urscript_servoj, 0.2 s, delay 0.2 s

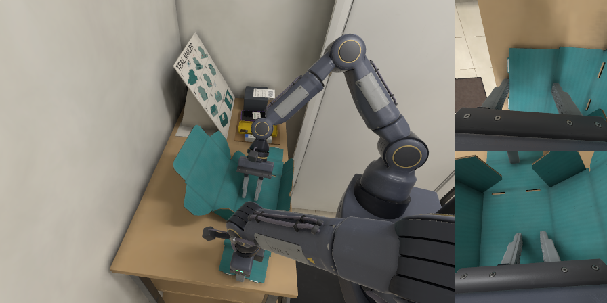R joints 2 45 18 99 6 38 -88, 468 3 18, -4 59 -81, 100 8 1, 30. L joints 9 28 11 110 -31 47 27, 429 216 14, 0 -5 -100, 6 -100 5, 71. Torso joints 420. Base. Camera 387 474 680, 23 -68 -70, -95 -33 0
servoj([0.0357, 0.7776, 0.3074, 1.7211, 0.1071, 0.6586, -1.5422]) # right
rq_move(186) # right
servoj([0.1594, 0.4841, 0.1961, 1.9178, -0.5462, 0.8256, 0.4647]) # left
rq_move(91) # left
set_torso([0.420])
set_base([0.000, 0.000, 0.0000])

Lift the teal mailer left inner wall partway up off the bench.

servoj([0.0291, 0.7969, 0.2950, 1.7273, 0.0957, 0.6341, -1.5414]) # right
rq_move(185) # right
servoj([0.1521, 0.4659, 0.2083, 1.9089, -0.5257, 0.8538, 0.4582]) # left
rq_move(93) # left
set_torso([0.419])
set_base([0.000, 0.000, -0.0001])
